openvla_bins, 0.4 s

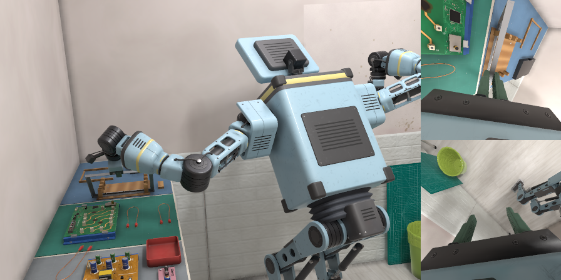R 761 -158 2052, 6 97 24, -33 24 -91, 67. L -339 120 1668, -5 59 81, -14 -80 58, 9. Base. Camera 1411, -6 -97 -24

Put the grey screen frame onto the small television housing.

128 128 128 128 128 128 156 126 117 135 110 130 125 0 128 128 128
